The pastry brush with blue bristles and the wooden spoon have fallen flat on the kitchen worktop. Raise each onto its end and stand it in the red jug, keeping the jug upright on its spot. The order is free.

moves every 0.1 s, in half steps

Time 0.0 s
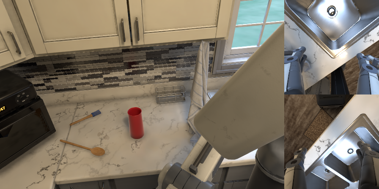C535 R660674422501600500425501566126t500425646i512574647m488574647e647619400 L627673456500600499575500434126t500575645i512426647m488426647e611617437

R499496499 L499496499
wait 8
L496498496t500499500i500501500m500501500
L486500492501498499500t500491500i500509500m500509500
L473502485504498498500t500488500i500512500m500512500
L448504476506496500500t500489500i500511500m500511500
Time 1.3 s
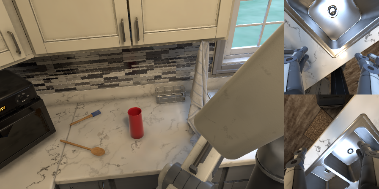C535 R660674422501600500425501566126t500425646i512574647m488574647e647619400 L625673455501600501576500435117t500568646i512434647m488434647e608618435

L423506469507494498500t500491500i500509500m500509500
L404504462508494497500t500494500i500504500m500504500
L394502458510494498500t500497500i500500499m500500499
L390500457508492500500t500500501i500504501m500504501
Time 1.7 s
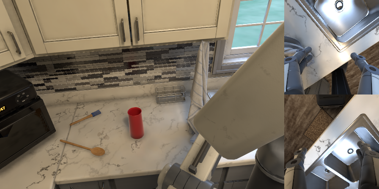C535 R660674422501600500425501566126t500425646i512574647m488574647e647619400 L606675447502600507579503438101t500559646i512441647m488441647e590620424

R500498497 L385498459507492498500t500502500i500502500m500502500
L383496462506492500500t500499500i500504500m500504500
L380496464504492501500t500489501i500509501m500509501
L379498474503492503500t500497500i500501500m500501500
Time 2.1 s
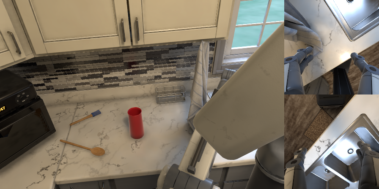C535 R660675422501600500425501566126t500425646i512574647m488574647e647619400 L581675440503599512582504443096t500558646i512445647m488445647e567621411

L378498482503490503500t500500499i500498500m500498500
L378496493502488504500
L380494506497488506500
L411494513497490506500
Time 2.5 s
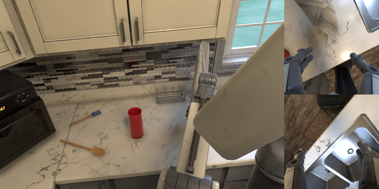C535 R660675422501600500425500566126t500425646i512574647m488574647e647619400 L555674438500599512586506450097t500557646i512444647m488444647e547622408

L459496508
hold
hold
hold
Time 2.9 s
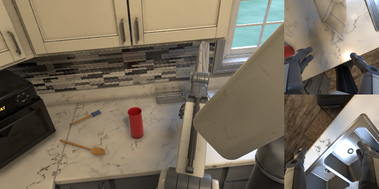C535 R660675422501600500425501566126t500425646i512574647m488574647e647619400 L550674439498599512587507452097t500558645i512443647m488443647e544622409

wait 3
L500496497
hold
L500496497
hold
hold
L486498500500504500500t500491500i500507500m500507500
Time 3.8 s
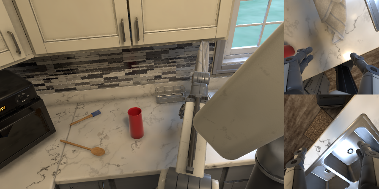C535 R660675422501600500425501566126t500425646i512574647m488574647e647619400 L550674439498599512587507452097t500558645i512443647m488443647e545622409

L469498507500510500500t500487500i500511500m500511500
L443500518501520499500i500511500m500511500
L420500530503528497500t500493499i500511495m500511495
L408498546503530497500t500497498i500511490m500511490
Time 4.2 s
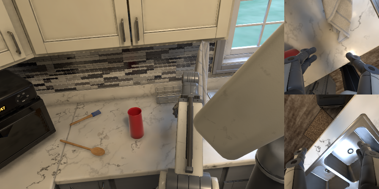C535 R660675422501600500425501566126t500425646i512574647m488574647e647619400 L539674443501599513580507441073t500545645i512455646m488455646e535622412

L406496560506532497500t500497497i500513485m500513485
R499498499 L408496570507532498500t500495493i500507490m500507490
L408496572507532498500t500492489i500504493m500504493
L409498574506530497500t500495493i500502497m500502497
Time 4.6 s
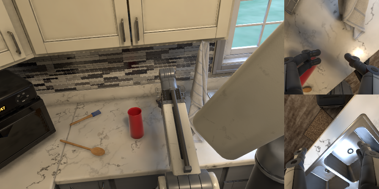C535 R659675422501600500425501566126t500425646i512574647m488574647e647619400 L520674457507599515564507424055t500539639i512467633m488467633e517621424

L412498574506528497500t500497495i500501498m500501498
L415496576506526500500t500498497
L415494579506524500500t500497495
L415494579504520498500t500497497
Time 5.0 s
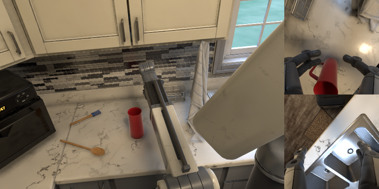C535 R659675422501600500425501566126t500425646i512574647m488574647e647619400 L501674474512598517548509413049t500535632i512468631m488468631e499620440

L416494578501518499500t500499501i500502499m500502499
L413494575500520500500t500500502i500500499m500500499
L409496568500522500500t500499500i500501500m500501500
L401502553497526503500t500499497i500499500m500499500
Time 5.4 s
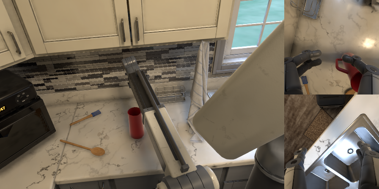C535 R659675422501600500425501566126t500425646i512574647m488574647e647619400 L482674491516598514535508407048t500534632i512469630m488469630e481619458

L395508539496530504500
L393522518496532507500
L394536499496532510500
L402550482496532513500
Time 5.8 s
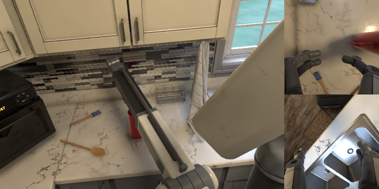C535 R659675422501600500425501566126t500425646i512574647m488574647e647619400 L460679496514599507512505401047t500533629i512468630m488468630e462622468

L411560472498532514500
L419566463496532516500
L422566460496532516500
L431558466496528513500
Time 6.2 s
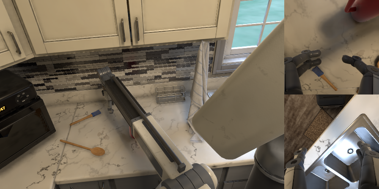C535 R659675422501600500425501566126t500425646i512574647m488574647e647619400 L441693489505600502488503401047t500533629i512468630m488468630e451634465

L442548474497524509500
L460532482499516507500
L476518488499510504500
L490504493
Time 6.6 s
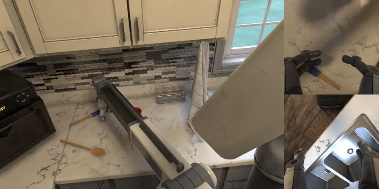C535 R659675422501600500425501566126t500425646i512574647m488574647e647619400 L432701485501600500475500403047t500533629i512468630m488468630e445641463

hold
L501496496
hold
hold
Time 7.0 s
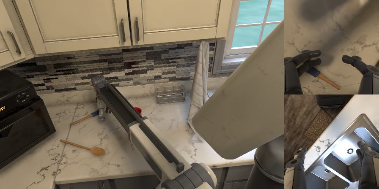C535 R659675422501600500425501566126t500425646i512574647m488574647e647619400 L432702484501600500474500403047t500533629i512468630m488468630e444641463

hold
L496498502503492500500t500503506i500491512m500491512
L490498505508484497500t500512514i500487515m500487515
L481498509515470495500t500523515i500480513m500480513
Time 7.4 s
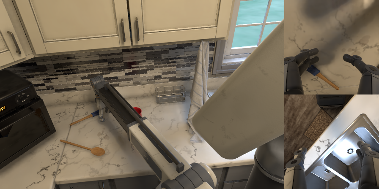C535 R659675422501600500425501566126t500425646i512574647m488574647e647619400 L430702486502600504482504402065t500540639i512458642m488458642e443641462

L472498512521456492500t500521510i500486506m500486506
L467498515525444491500t500514504i500488503m500488503
L465498517527440489500
L464498518527440489500
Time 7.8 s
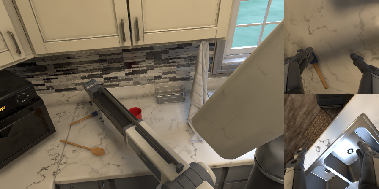C535 R659675422501600500425501566126t500425646i512574647m488574647e647619400 L423702490503597522523521405097t500558646i512443647m488443647e437643457

L464498518529440489500i500499500m500499500
L464498518529438489500
L465500520529438489500
L465500520528440488500
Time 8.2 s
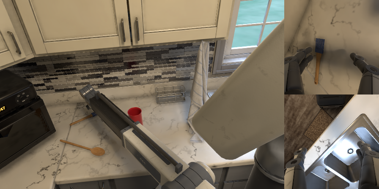C535 R659675422501600500425501566126t500425646i512574647m488574647e647619400 L415703495496591542564534431097t500557645i512443647m488443647e433646450

L467500518528440488500
L465498520529440489500
L465498520529438489500
L464500518529440486500
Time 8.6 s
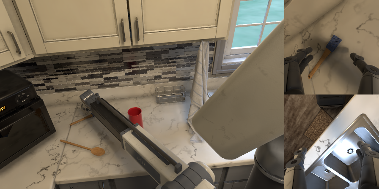C535 R659675422501600500425501566126t500425646i512574647m488574647e647619400 L407703500482582555589537474097t500558645i512443647m488443647e433651447

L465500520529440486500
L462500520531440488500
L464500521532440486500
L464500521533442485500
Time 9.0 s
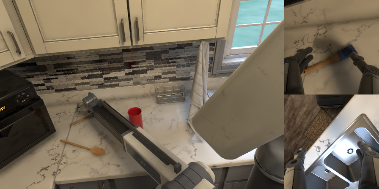C535 R659675422501600500425501566126t500425646i512574647m488574647e647619400 L398704505465572560594527522097t500558645i512443647m488443647e435657448

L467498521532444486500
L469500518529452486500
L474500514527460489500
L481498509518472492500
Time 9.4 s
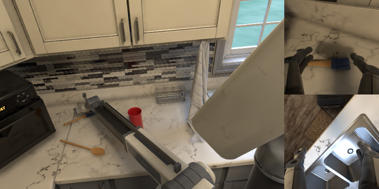C535 R659675422501600500425501566126t500425646i512574647m488574647e647619400 L391704509451563560582511555097t500558645i512443647m488443647e436662452

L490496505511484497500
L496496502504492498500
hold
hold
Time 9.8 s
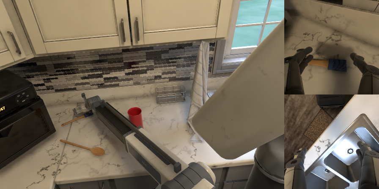C535 R659675422501600500425501566126t500425646i512574647m488574647e647619400 L390704510449562559580509560097t500558645i512443647m488443647e437663453

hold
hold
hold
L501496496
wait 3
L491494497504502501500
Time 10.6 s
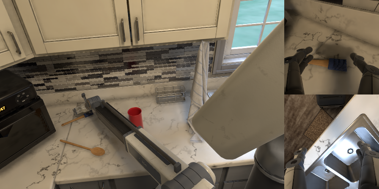C535 R659675422501600500425501566126t500425646i512574647m488574647e647619400 L391704509449562559580509560097t500558645i512443647m488443647e437663453

L481494496507504504500
L466498493512508508500
L456504492513510509500
L460518490512508508500
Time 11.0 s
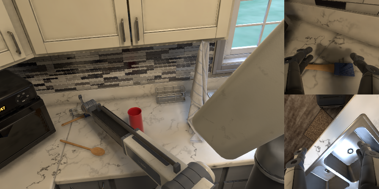C535 R659675422501600500425501566126t500425646i512574647m488574647e647619400 L384705509449556566582508557097t500558645i512443647m488443647e431667449

L473530494507504507500
L487530496504502504500
L497518497
L501506496
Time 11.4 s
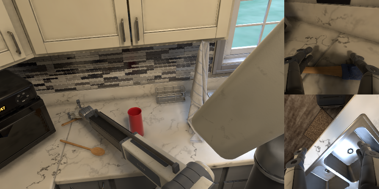C535 R659675422501600500425501566126t500425646i512574647m488574647e647619400 L380710508449552569583509555097t500558645i512443647m488443647e428674447

L503500497
L501498499
hold
hold
L501500499
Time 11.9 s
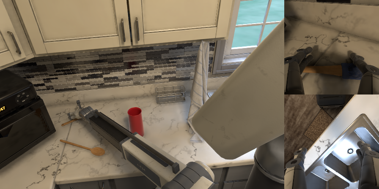C535 R659675422501600500425501566126t500425646i512574647m488574647e647619400 L380711508449552569583509555097t500558645i512443647m488443647e428675447

L501504499
L501506499
L500506497
L500506497
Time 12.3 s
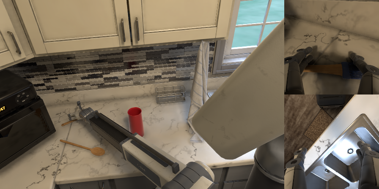C535 R659675422501600500425501566126t500425646i512574647m488574647e647619400 L380713508449552569583509555097t500558645i512443647m488443647e428676447

L500506497
L501508499
L501496499t500501500
hold
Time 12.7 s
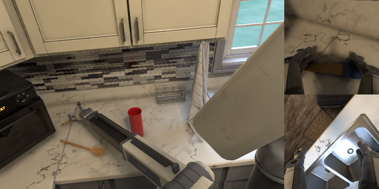C535 R659675422501600500425501566126t500425646i512574647m488574647e647619400 L380714508449552569583508555098t500558645i512443647m488443647e428677447

hold
L500496497
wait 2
L507496493
L512496487
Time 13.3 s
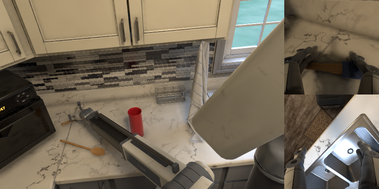C535 R659675422501600500425501566126t500425646i512574647m488574647e647619400 L381713508449552569583508555098t500558645i512443647m488443647e428677447

L525496477
L534496466
L544496459
L549496453
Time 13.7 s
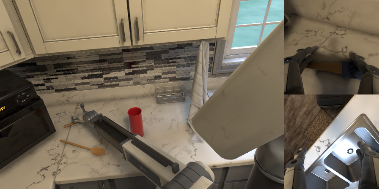C535 R659675422501600500425501566126t500425646i512574647m488574647e647619400 L388713501449552569583509555098t500558645i512443647m488443647e434676441

L551496452
L551496452
L551498452
L551498452
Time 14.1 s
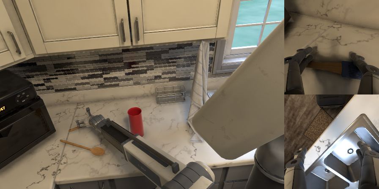C535 R659675422501600500425501566126t500425646i512574647m488574647e647619400 L399713491449551569583509555098t500558645i512443647m488443647e445676431

L551496452
L549496453t500499500
L548498452
L547498453
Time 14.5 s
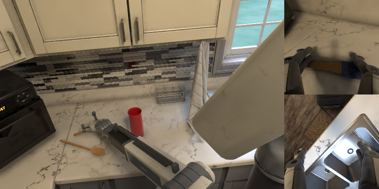C535 R659675422501600500425501566126t500425646i512574647m488574647e647619400 L410713481449551569583509555098t500558645i512443647m488443647e455675421

L544498459
L537498466
L525498477t500501500
L515498484
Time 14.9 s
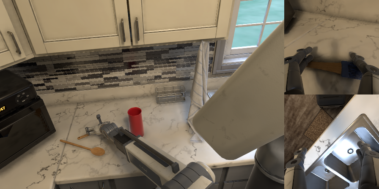C535 R659675422501600500425501566126t500425646i512574647m488574647e647619400 L416713475449551569583509555098t500558645i512443647m488443647e462675414

hold
hold
hold
L499484501500502500500t500492500i500508500m500508500
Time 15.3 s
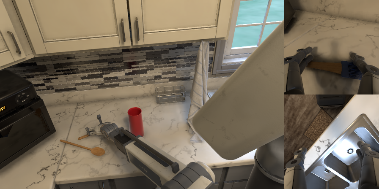C535 R659675422501600500425501566126t500425646i512574647m488574647e647619400 L417713474449552569583509555098t500558646i512443647m488443647e463675413

L497470506497504500500t500488500i500512500m500512500
L497456509486512503500i500512500m500512500
L503454508472524507500t500493500i500512494m500512494
L513466507462536508500t500496499i500512489m500512489
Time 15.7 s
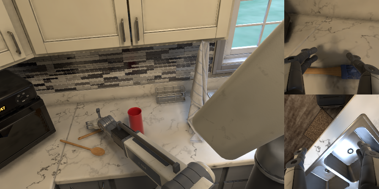C535 R659675422501600500425501566126t500425646i512574647m488574647e647619400 L417705476456560567589518542071t500546646i512458644m488458644e460666415

L519484504458544507500t500496497i500513485m500513485
L520490502459548506500t500494493i500504493m500504493
L518490501459550506500t500492490i500503494m500503494
L517490499458552504500t500491489i500501497m500501497
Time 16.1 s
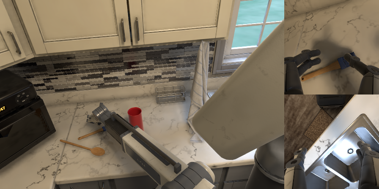C535 R659675422501600500425501566126t500425646i512574647m488574647e647619400 L422704477475578558596530501054t500538638i512467633m488467633e454656421

L517490499459552503500t500496494
L517492499461552504500t500498496
L518494501461552504500t500499497
L520496502459550503500t500498498m500501500
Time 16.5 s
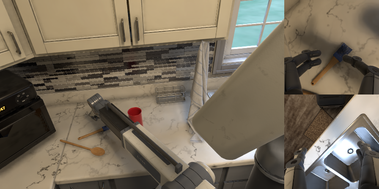C535 R659675422501600500425501566126t500425646i512574647m488574647e647619400 L426704477492592539587526457048t500534631i512469631m488469631e447648431

L520496502459550503500t500496501i500504499m500504499
L518496501460552501500t500500501i500499500m500499500
L518494501462550503500t500499498i500499500m500499500
L517494502468544503500
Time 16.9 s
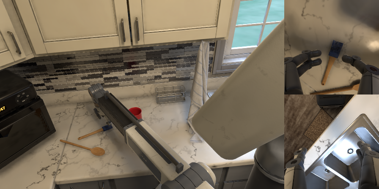C535 R659675422501600500425501566126t500425646i512574647m488574647e647619400 L430703477500599513564510423047t500533631i512469630m488469630e445644446

L516496501472536501500t500500498i500499500
L510496498480524501500
L506496500489514500500
L503498497494508500500
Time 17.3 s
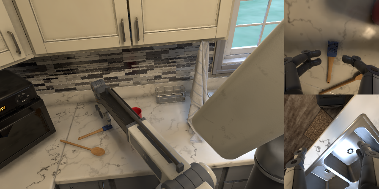C535 R659675422501600500425501566126t500425646i512574647m488574647e647619400 L432703477500600500550500413047t500532629i512468630m488469630e445643455

L501498499
hold
L501496499
L501498499t500501501
L501508496500502500500t500499501i500502500m500502500
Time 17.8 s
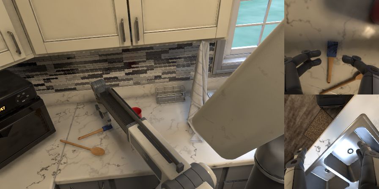C535 R659675422501600500425501566126t500425646i512574647m488574647e647619400 L432703477500600500549500413047t500533630i512468630m488469630e446643456

L503520494501506501500t500501501i500500501m500500501
L503534494501506501500t500498500i500502500m500502500
L501542496500506500500t500500499i500499500m500499500
L500542497500504500500i500500499
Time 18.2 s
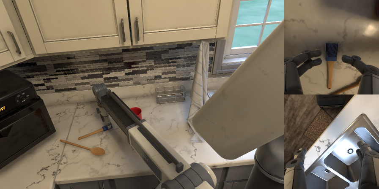C535 R659675422501600500425501566126t500425646i512574647m488574647e647619400 L432711476500600500546500411045t500532630i512469631m488470631e446649455

L500536497m500499500
L501528499
L501522499
L501514499i500500501
